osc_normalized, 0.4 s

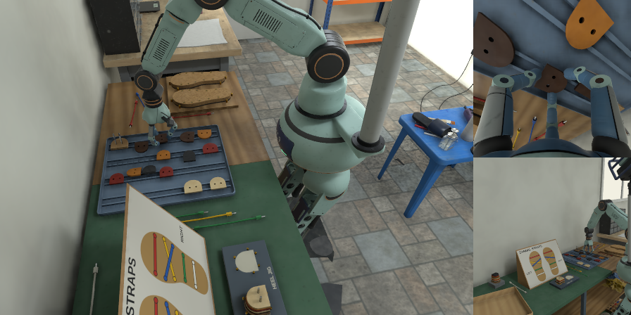R 505 -158 27, 0 0 -100, 100 -2 0, 42, tips 0 -28 146, 26 15 146, -25 15 146. Base. Camera 460 800 797, -18 -70 -69, -97 24 0

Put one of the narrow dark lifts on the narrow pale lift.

[-0.007, 0.019, 0.392, 0.000, 0.000, 0.000, 0.62, 0.000, 0.000, 0.000, 0.000, 0.000, 0.000, 0.000, 0.000, 0.000, 0.000, 0.000, 0.000]
